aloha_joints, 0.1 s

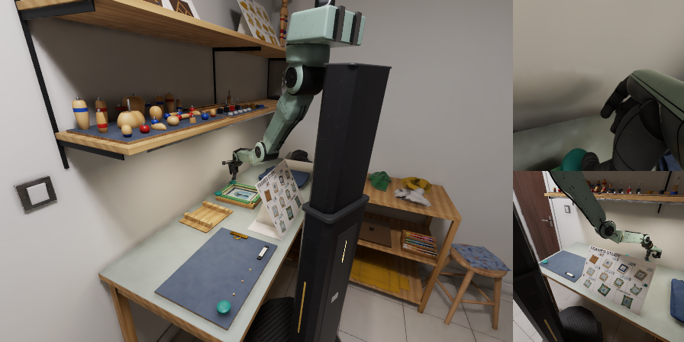R joints 12 30 47 -16 -33 22, 776 -159 77, 14 -5 -99, 90 -40 15, 37, tips 20 18 137, 20 95 138, 8 52 89, -13 48 79. Torso joints 820. Base. Camera -497 704 741, 71 -60 -38, -64 -77 3
[0.207, 0.520, 0.816, -0.274, -0.569, 0.386, 0.32, 0.020, 0.018, 0.137, 0.020, 0.095, 0.138, 0.008, 0.052, 0.089, -0.013, 0.048, 0.079, 0.820, 0.000, 0.000, 0.000]

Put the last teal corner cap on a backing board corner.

[0.205, 0.507, 0.857, -0.265, -0.596, 0.376, 0.31, 0.020, 0.019, 0.136, 0.020, 0.094, 0.137, 0.008, 0.053, 0.088, -0.013, 0.048, 0.079, 0.820, 0.000, 0.000, 0.000]
